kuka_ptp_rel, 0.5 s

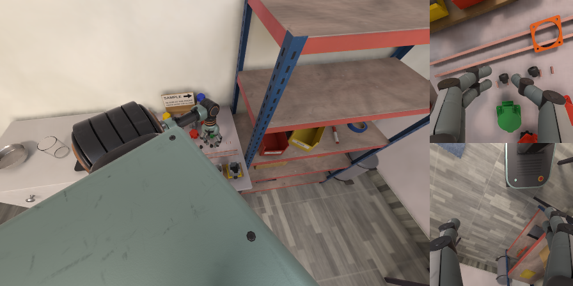R joints -46 9 138 6 -91 -83, 181 -254 99, 1 0 -100, 0 100 0, 126, tips 0 -75 146, 12 74 147, -12 74 147. L joints -4 39 87 48 -89 -53, 375 434 56, -9 -16 -98, -64 76 -6, 29, tips 0 24 145, 12 -23 146, -12 -22 146. Torso joints 927. Base. Head 51 57. Camera 95 56 795, 34 42 -84, 78 -63 0

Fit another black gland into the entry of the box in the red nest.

R: PTP_REL {A1 0.04, A2 -0.12, A3 0.00, A4 -0.09, A5 -0.06, A6 -0.09}
L: PTP_REL {A1 1.04, A2 -0.73, A3 -2.81, A4 -0.84, A5 0.93, A6 -2.14}
